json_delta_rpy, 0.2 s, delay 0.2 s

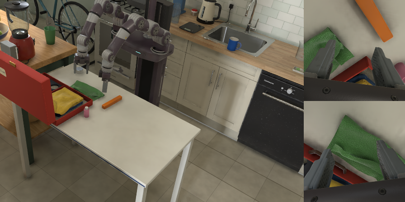R 547 -98 906, 8 -1 -100, -77 64 -7, 70. L 570 143 902, 10 1 -99, 75 65 8, 60. Base. Camera 1835 1296 2048, -69 -43 -58, -60 79 12

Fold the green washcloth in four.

{"right": {"position": {"x": -1.7, "y": -0.7, "z": -5.4}, "rotation": {"roll": -0.3, "pitch": -0.2, "yaw": 5.6}}, "left": {"position": {"x": -6.2, "y": -9.1, "z": -4.1}, "rotation": {"roll": 0.4, "pitch": 0.0, "yaw": -5.6}, "grip": 0.67}}
